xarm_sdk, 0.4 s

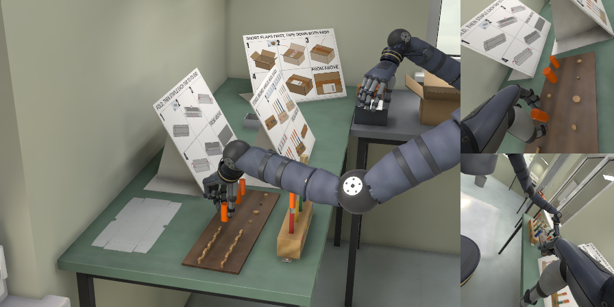R 370 -301 1023, 6 20 -98, 28 94 21, 96, tips 15 -12 123, 21 106 124, 4 106 125, -13 107 122, -28 104 102. L 694 141 841, 0 0 -100, -70 71 0, 34, tips 15 -22 124, 24 -72 125, 6 -71 125, -9 -40 66, -21 -39 60. Base. Camera 175 1544 1618, 31 -87 -38, -94 -34 0
right.set_servo_cartesian([370.0, -300.7, 1023.2, 168.1, 0.2, 163.5])
right.set_gripper_position(850)
right.move_thumb(14.9, -12.0, 123.1)
right.move_index(21.1, 105.7, 124.2)
right.move_middle(4.0, 106.3, 125.3)
right.move_ring(-12.5, 106.7, 121.6)
right.move_little(-28.2, 104.4, 102.2)
left.set_servo_cartesian([694.2, 141.2, 841.1, 179.9, 0.2, -135.2])
left.set_gripper_position(305)
left.move_thumb(15.3, -22.1, 123.8)
left.move_index(24.1, -71.7, 125.1)
left.move_middle(6.5, -71.3, 124.7)
left.move_ring(-9.4, -40.4, 65.9)
left.move_little(-20.8, -38.8, 59.7)
base.move(0.0, 0.0, 0.0)

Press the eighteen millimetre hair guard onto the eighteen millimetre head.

right.set_servo_cartesian([369.9, -300.7, 1023.3, 168.1, 0.2, 163.5])
left.set_servo_cartesian([693.5, 141.3, 837.6, 179.9, 0.2, -135.2])
left.set_gripper_position(230)
left.move_thumb(15.3, -29.1, 123.8)
left.move_index(24.1, -64.2, 125.1)
left.move_middle(6.5, -64.3, 124.7)
left.move_ring(-9.5, -40.6, 65.8)
left.move_little(-20.6, -38.7, 59.7)
